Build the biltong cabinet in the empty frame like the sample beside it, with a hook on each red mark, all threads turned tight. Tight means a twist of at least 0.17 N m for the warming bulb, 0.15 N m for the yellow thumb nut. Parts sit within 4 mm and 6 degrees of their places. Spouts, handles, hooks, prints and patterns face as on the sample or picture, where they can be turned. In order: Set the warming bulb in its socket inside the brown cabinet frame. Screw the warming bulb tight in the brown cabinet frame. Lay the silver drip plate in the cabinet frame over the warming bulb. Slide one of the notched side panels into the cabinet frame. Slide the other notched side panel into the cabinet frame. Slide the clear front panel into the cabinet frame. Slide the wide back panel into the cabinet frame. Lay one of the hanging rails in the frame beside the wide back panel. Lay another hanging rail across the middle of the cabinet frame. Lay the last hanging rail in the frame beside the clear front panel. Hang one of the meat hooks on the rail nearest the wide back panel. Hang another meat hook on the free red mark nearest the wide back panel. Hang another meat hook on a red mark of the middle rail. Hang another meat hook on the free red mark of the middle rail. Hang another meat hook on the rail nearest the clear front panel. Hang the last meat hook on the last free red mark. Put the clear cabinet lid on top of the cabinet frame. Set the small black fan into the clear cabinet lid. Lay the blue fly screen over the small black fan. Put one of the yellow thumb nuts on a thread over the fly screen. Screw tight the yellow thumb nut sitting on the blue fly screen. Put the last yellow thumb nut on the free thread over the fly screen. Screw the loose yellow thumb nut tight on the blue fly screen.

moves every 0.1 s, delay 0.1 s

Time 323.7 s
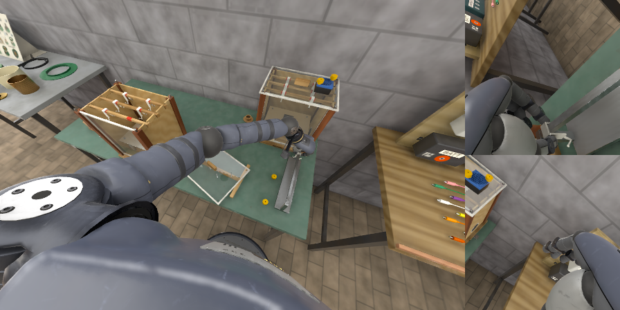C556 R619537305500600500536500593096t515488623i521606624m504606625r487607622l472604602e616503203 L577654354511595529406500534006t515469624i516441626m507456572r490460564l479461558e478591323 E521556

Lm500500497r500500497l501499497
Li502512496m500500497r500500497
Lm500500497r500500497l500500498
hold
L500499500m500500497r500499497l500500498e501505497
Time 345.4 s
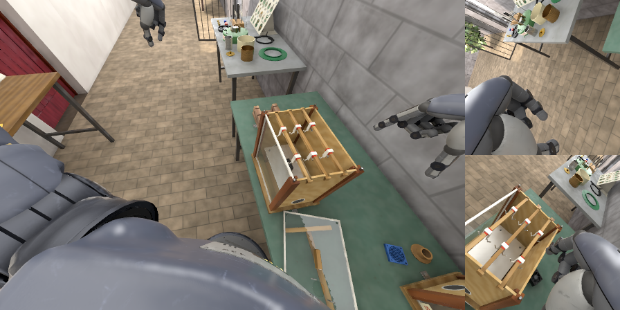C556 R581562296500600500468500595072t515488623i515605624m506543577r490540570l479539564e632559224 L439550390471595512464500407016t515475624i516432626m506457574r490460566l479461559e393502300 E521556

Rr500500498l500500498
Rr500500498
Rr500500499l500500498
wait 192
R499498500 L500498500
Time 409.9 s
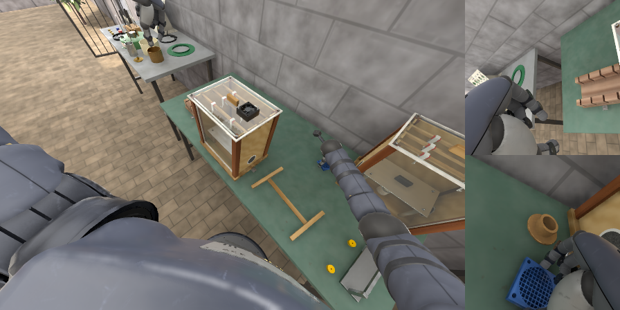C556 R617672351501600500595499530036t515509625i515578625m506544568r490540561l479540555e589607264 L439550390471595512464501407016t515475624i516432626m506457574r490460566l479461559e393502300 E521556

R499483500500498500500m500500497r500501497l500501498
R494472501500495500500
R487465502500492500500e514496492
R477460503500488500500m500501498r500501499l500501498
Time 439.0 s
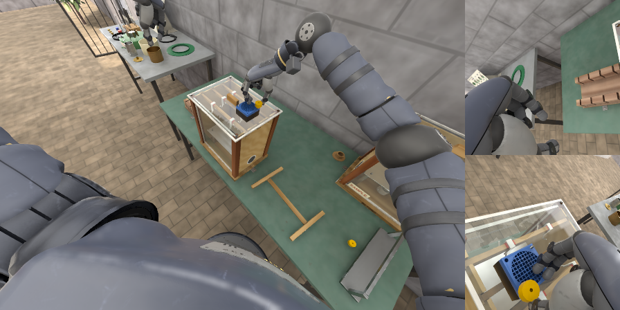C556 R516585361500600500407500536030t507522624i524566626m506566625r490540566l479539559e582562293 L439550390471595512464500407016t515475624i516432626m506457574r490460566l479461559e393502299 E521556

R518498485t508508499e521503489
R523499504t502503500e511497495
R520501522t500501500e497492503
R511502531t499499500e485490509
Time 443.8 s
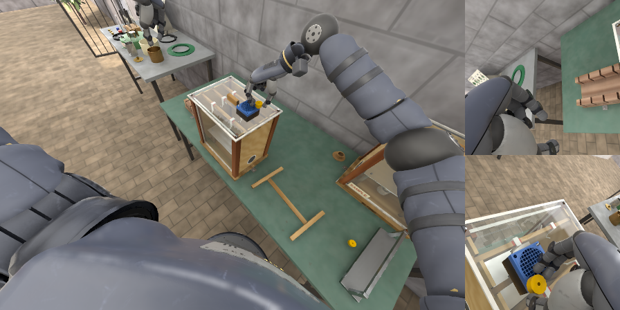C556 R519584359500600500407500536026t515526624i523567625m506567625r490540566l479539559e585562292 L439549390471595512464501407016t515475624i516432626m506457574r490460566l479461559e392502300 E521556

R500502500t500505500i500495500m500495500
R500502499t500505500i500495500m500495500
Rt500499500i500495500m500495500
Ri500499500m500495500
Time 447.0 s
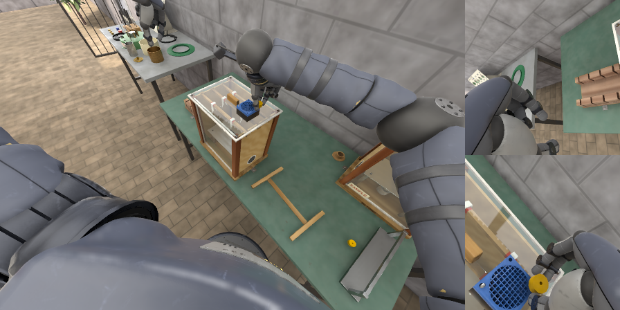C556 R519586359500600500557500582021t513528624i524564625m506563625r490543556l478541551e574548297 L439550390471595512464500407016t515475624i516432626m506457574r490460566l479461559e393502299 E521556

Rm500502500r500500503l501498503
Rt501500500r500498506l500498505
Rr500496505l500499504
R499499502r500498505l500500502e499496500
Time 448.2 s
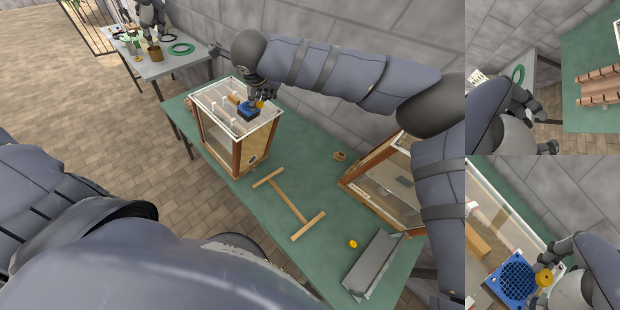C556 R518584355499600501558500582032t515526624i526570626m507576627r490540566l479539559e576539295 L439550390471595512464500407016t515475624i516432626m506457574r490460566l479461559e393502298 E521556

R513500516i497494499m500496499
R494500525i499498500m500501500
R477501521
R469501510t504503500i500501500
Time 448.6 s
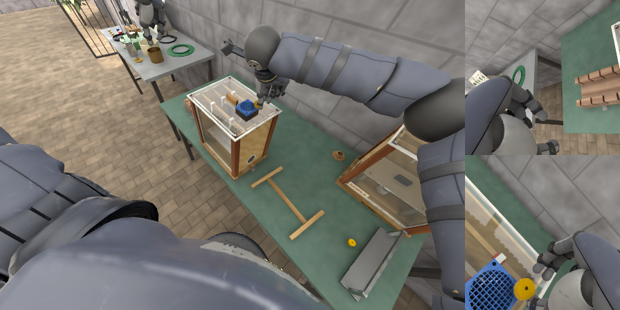C556 R522584361499600500559501581027t511524624i524567625m506565625r490540566l479539559e575540297 L439549390471595512464501407016t515475624i516432626m506457574r490460566l479461559e392502300 E521556

R473500494t513507500 L498501501
R487500481t509508500
R508500475t502502500e518496495
R525500477t499500500 L503498499
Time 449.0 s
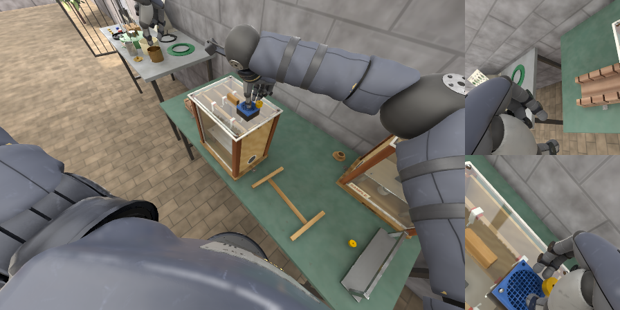C556 R514584359500600500559500581027t516527624i524567625m507570626r490540566l479539559e570540297 L439550390471595512464500407016t515475624i516432626m506457574r490460566l479461559e393502299 E521556

R533501488m498491498
R531500502m498487497 L504497496
R515499515i498494499m499494499 L505497496
R495499524500501500500i500498500m500499500
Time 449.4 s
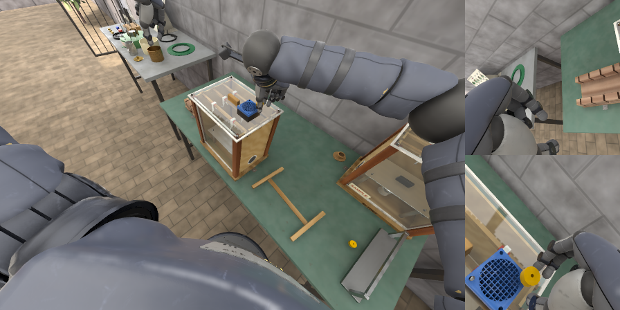C556 R523584356500600500558500581026t515527624i524569626m507567625r490540566l479539559e579540294 L439549390471595512464500407016t515475624i516432626m506457574r490460566l479461559e393502299 E521556

R476501521m500502500 L496502502
R467501510m500502500
R471500494t515503501
R484500484t518507501e497495500 L497501501
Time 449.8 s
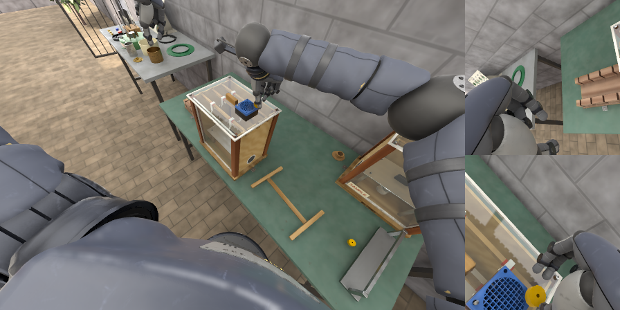C556 R517584363500600499559501581031t502521624i524567626m506567625r490540566l479539559e569540298 L439549390471595512464501407016t515475624i516432626m506457574r490460566l479461559e392502300 E521556

R506500488t504502500e511496497
R521500497t499500500
R520500500m500495499 L504498498
L503499499
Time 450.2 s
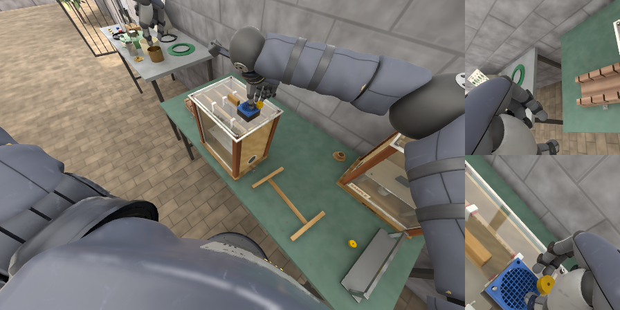C556 R518585359500600500559500581026t517527624i524567626m506569626r490540566l479539559e573540296 L439550390471595512464500407016t515475624i516432626m506457574r490460566l479461559e393502299 E521556

Rt499500500m500499500
hold
Rt499501500m500501500
hold
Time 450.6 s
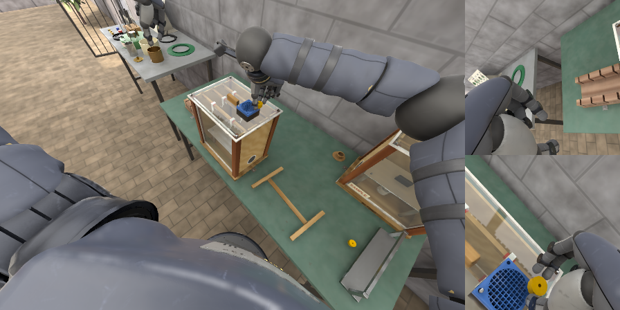C556 R519585359500600500559500581026t515526624i524567626m506567625r490540566l479539559e574540296 L439549390471595512464501407016t515475624i516432626m506457574r490460566l479461559e393502299 E521556

hold
R502500500
R501500500
hold
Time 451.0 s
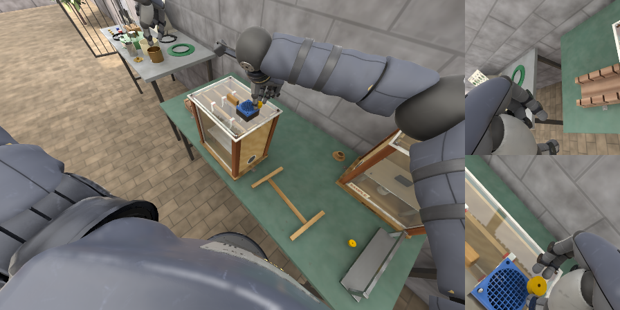C556 R519585359500600500559500581026t515526625i524567626m506567625r490540566l479539559e574540296 L439549390471595512464501407016t515475624i516432626m506457574r490460566l479461559e392502300 E521556

hold
hold
R500501499500491500500t500502499
R500501499500480500500
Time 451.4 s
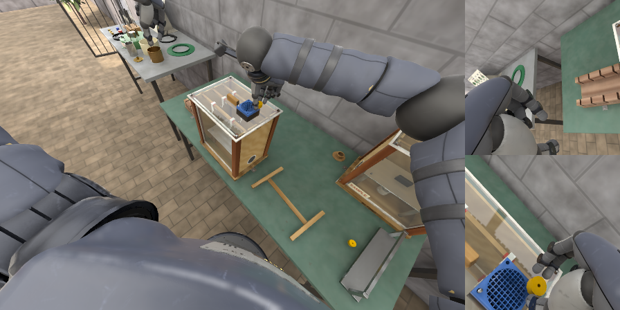C556 R519585359500600500558500582026t515526625i524567626m507567625r490540566l479539559e574540296 L439549390471595512464501407016t515475624i516432626m506457574r490460566l479461559e393502300 E521556

R500501500500468500500
R501500500500459500500e532506488
R501500500500456500500t499501500
R500500500500456501500
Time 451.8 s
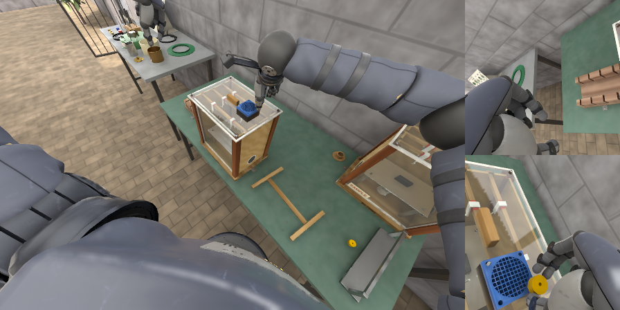C556 R519585359501600500511500599026t515527624i524567626m507567625r490540566l479539559e584542293 L439550390471595512464501407016t515475624i516432626m506457574r490460566l479461559e393502300 E521556

R499500500500464501500e520510490
R500499500501474501500
R499499500501486501500t500500501
R499500500500495500500
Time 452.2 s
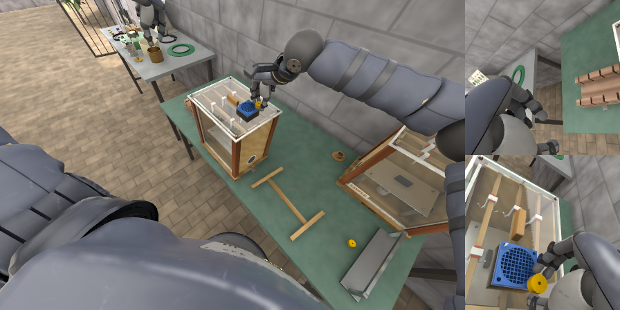C556 R519586359500600500465500594025t515527624i524567626m507567625r490540566l479539559e593546289 L439550390471595512464500407016t515475624i516432626m506457574r490460566l479461559e393502299 E521556

R500500500
Rt501500500
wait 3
R499500500
hold
hold
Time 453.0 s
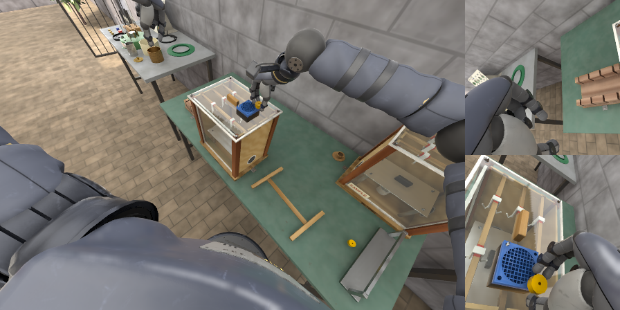C556 R519585359500600500463500593026t515526625i524567626m507567625r490540566l479539559e593546289 L439550390471595512464500407016t515475624i516432626m506457574r490460566l479461559e393502300 E521556

Rt500501499
hold
Rt500502500i500494500m500495500
Rt500501500
Rt499500500i500494500m500495500
Rt500500499i500494500m500495500
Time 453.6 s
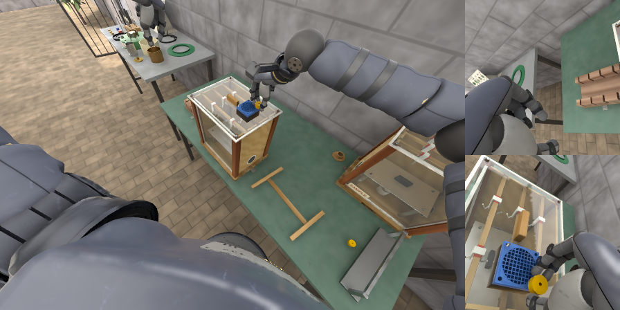C556 R519586359500600500463500593021t515526625i524562626m507563625r490540566l479539559e593546289 L439550390471595512464500407016t515475624i516432626m506457574r490460566l479461559e393502300 E521556

Ri500498500m500495500
Rm500495500
R500500499500504500500t501507499i499495498m500498499
R500500499500512500500t502519495i498489496m499494496r500500497l500500498
R501500499500522500500t502524493i497487495m499491495l501500497
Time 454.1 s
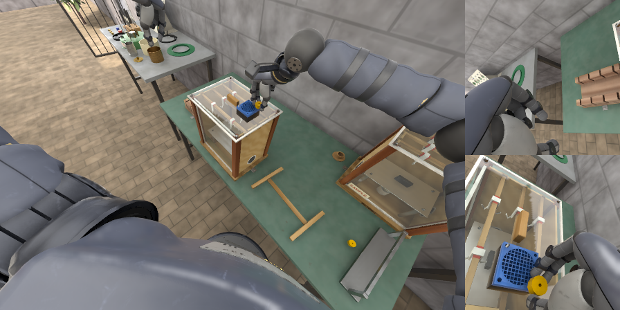C556 R519586359500600500465500594019t515526624i524560626m507560626r490540566l479539559e592546289 L439550390471595512464500407016t515475624i516432626m506457574r490460566l479461559e393502299 E521556

R501499499500531500500m499490495r500500497e485488507
R501499500500536500500m499489495r500500497l501501498
R501499500500538500500t506522493i498487496m499487494r500500497l500500498
R502499499500539500500t509525491i498487495m499485493r500500497l500500498
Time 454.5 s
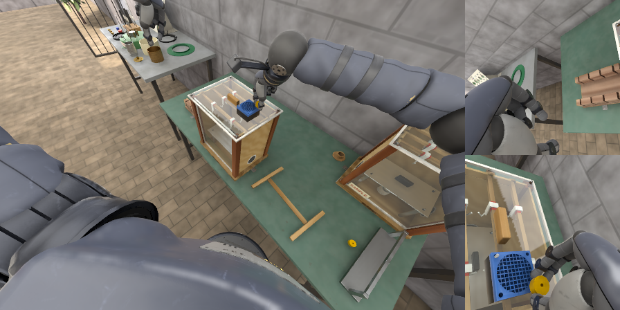C556 R519585359500600500506500600015t510529623i524557625m506561625r490540563l479540556e587542291 L439549390471595512464500407016t515475624i516432626m506457574r490460566l479461559e393502299 E521556

R502499499500539500500t512528490i497486495m500484492r500500497l500500498e469492511
R502499499500539500500t513528489i496486494m500482491l500501498
R502499498500539499500r500501497l500501498e464491509
R501499498499538499500t514528489l500501498e462488507
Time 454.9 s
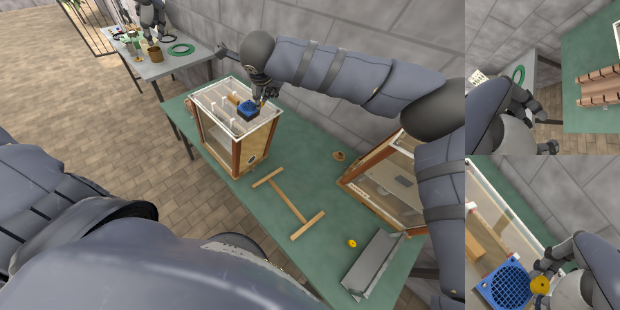C556 R519585359499600500559500581012t508531623i525555625m507561625r490540559l479540554e574540296 L439550390471595512464500407016t515475624i516432626m506457574r490460566l479461559e393502299 E521556

R501499498499539500500
R501499497500535500500t517528489m497481490r499501499l500501499
R501499497500527500500e474497502
R501499497500517500500t519529489r499501499
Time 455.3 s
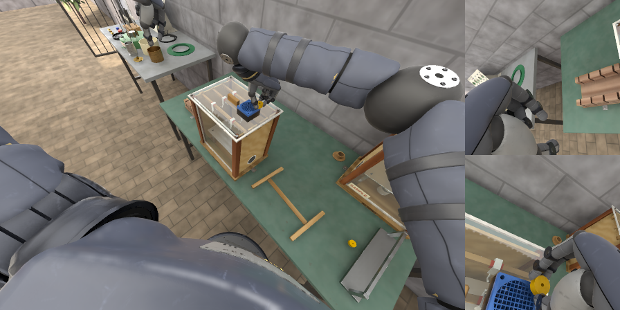C556 R519585359500600501592500538012t507531623i526555625m509561625r490541557l478541552e559538299 L439550390471595512464500407016t515475624i516432626m506457574r490460566l479461559e393502299 E521556

R501499497500508500500t520529488i495487494m495480490r500501499e491494500
hold
Rt521529488i495486494m499481490
Rt509528489i495486494m505489494
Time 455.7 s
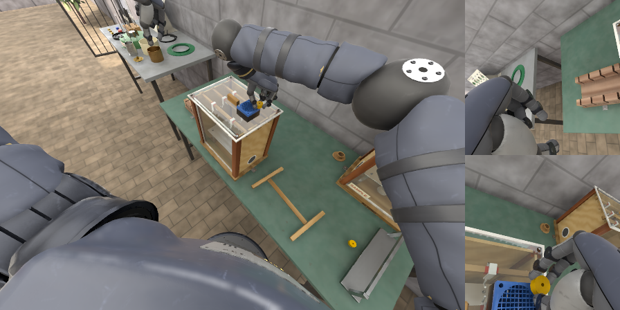C556 R519585359501600501597499524010t508531623i525556625m500557624r490542556l478542551e555536299 L439550390471595512464500407016t515475624i516432626m506457574r490460566l479461559e393502299 E521556

R501499499500500500500
Ri494481491m500490495
hold
hold
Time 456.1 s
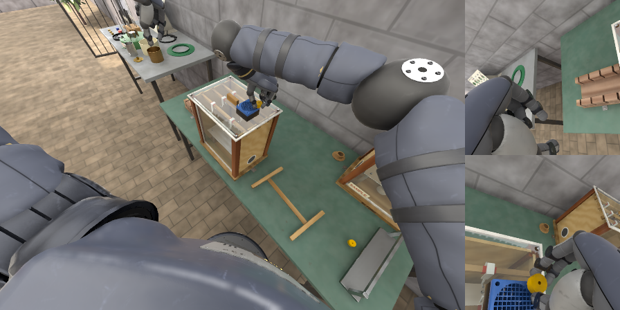C556 R519585359501600501597499524012t511531623i525560626m504556624r490542556l478542551e554536299 L439549390471595512464500407016t515475624i516432626m506457574r490460566l479461559e392502299 E521556

R500499500500502501500t506525491i496482493m500491496
R501499500499504501500t503512497i498492498m500496499
R501499499499506501500t500499500i499500500m500501500
R500500499500507500500t500498500i499502500m500502500
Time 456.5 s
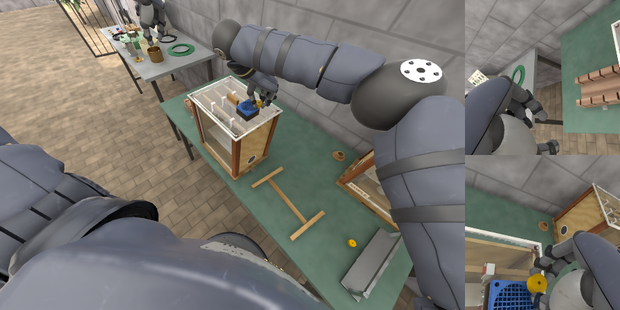C556 R519585359500600501598500521012t511531623i526560626m505557624r490542556l478542551e554536299 L439549390471595512464500407016t515475624i516432626m506457574r490460566l479461559e393502300 E521556

R500500499500506500500t500498499i499503499m500503499
R500500499500505500500t500497500i500504500m500503500
Rt502494500i500509499m500508500r500498502l500499501
R500500500t503495501i499507500m501508501r500498506l501498505
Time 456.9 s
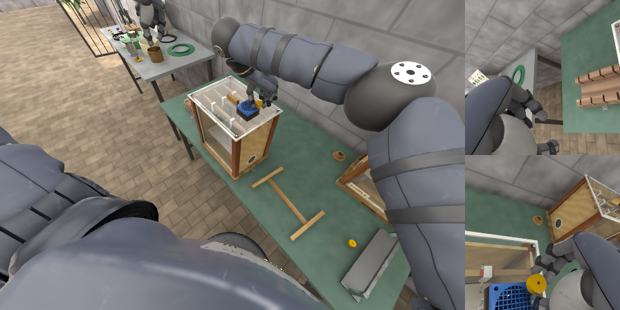C556 R519585359500600500599500512019t510528623i525564626m505560624r490542556l478542551e551537299 L439549390471595512464500407016t515475624i516432626m506457574r490460566l479461559e393502300 E521556

Rt503498501i499503500r500500505l500499503
Rt503501501i499500500r500500503l501498503
R500500500500498500500r500500502l501498503
R501499501500490500500r500500502
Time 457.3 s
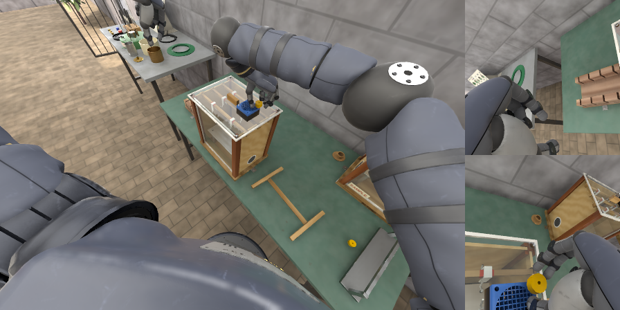C556 R519585359500600500599500512030t514524624i524570626m506568625r490541561l478540555e551537299 L439549390471595512464500407016t515475624i516432626m506457574r490460566l479461559e393502299 E521556

R501499503499480500500i500499500r500500502l500500502
R501500502500468500500r500500502l500500501
R501500501500459501500r500500502l500500501e541490493
R501499500500454501500r500500502l500500501
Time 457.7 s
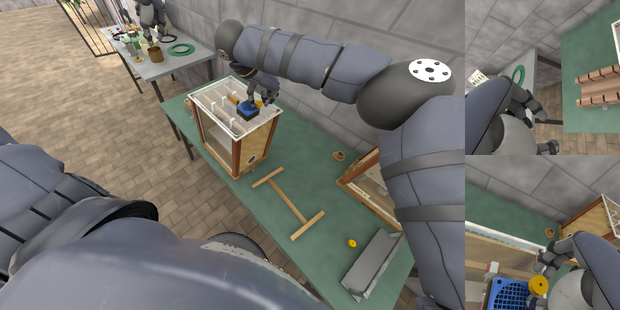C556 R520585360500600500592500539028t515525624i524569626m506568625r490541564l479539558e559536299 L439550390471595512464500407016t515475624i516432626m506457574r490460566l479461559e393502299 E521556

R500499500500453500500
R499500500500453500500l500501501e541499488
R499500500500455500500
R500500500500463500500
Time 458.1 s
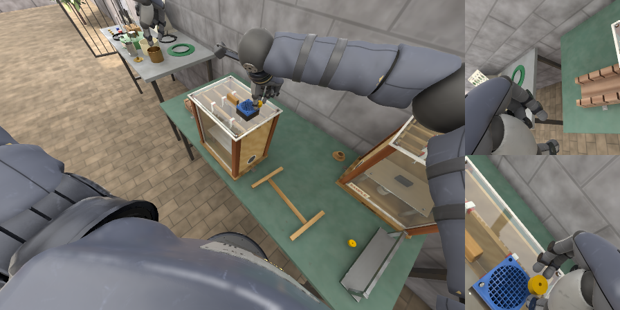C556 R519585360500600500546500589028t515525624i524568626m506568625r490541566l478539559e576533294 L439549390471595512464501407016t515475624i516432626m506457574r490460566l479461559e393502300 E521556

R500500500500474501500
R500500500500486501500
hold
hold
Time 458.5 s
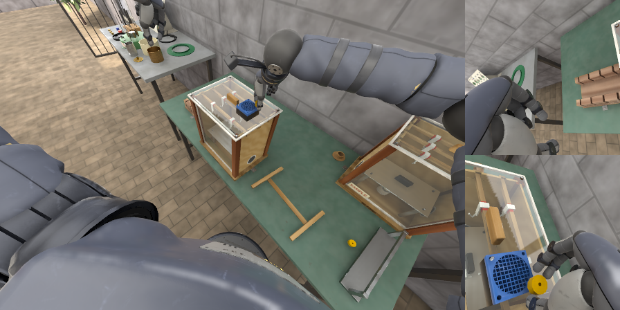C556 R519585360500600500506500600028t515525624i524568626m506568625r490541566l478539560e586536291 L439549390471595512464500407016t515475624i516432626m506457574r490460566l479461559e392502300 E521556

Rt500504500i500495500m500497501
Rt500505500i500494500m500496501
Rt500505500i500494500m500496500
Rt500500499i500494500m500494500
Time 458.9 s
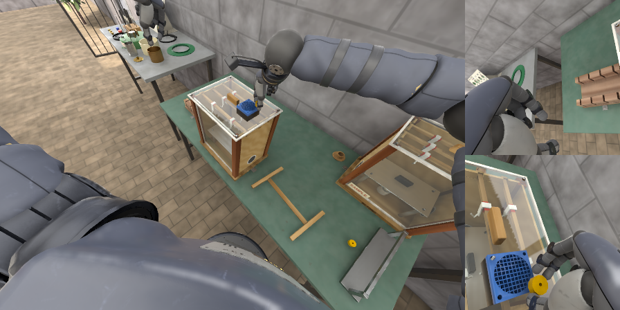C556 R519585360500600500506500600023t515527625i524565626m506566626r490541566l478539560e586536291 L439549390471595512464501407016t515475624i516432626m506457574r490460566l479461559e393502299 E521556

Rt500499500i500494500m501495500
Ri499499500m501495500
Rt500506499i499496499m500498499
Rt502518495i498491497m499494497r500500498l501500498
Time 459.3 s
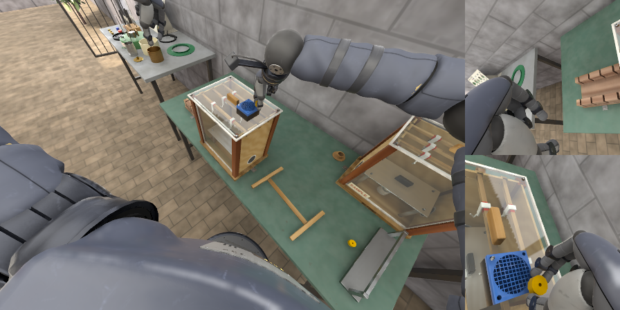C556 R519585360500600500506500600019t515526625i524561626m507560626r490541566l478539560e586536291 L439549390471595512464500407016t515475624i516432626m506457574r490460566l479461559e393502299 E521556

Rt502525492i498487495m499490495r500500497
Rl501500497
Rt502523492i497486495m500489495r500500497
Rr500500497l500500497
R500499500500501500500
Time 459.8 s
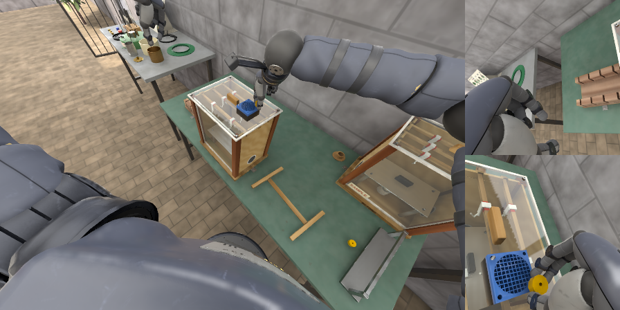C556 R519585360500600500506500600015t515529624i524559626m506559625r490541563l479539557e586536291 L439549390471595512464500407016t515475624i516432626m506457574r490460566l479461559e393502299 E521556

R500499500500507500500r500500497l500500498
R500499500500515500500i498487495l500501498
R500500500500524500500
R501500499500531500500t505525491i497487495m499489495r500501498l500501498e476492508
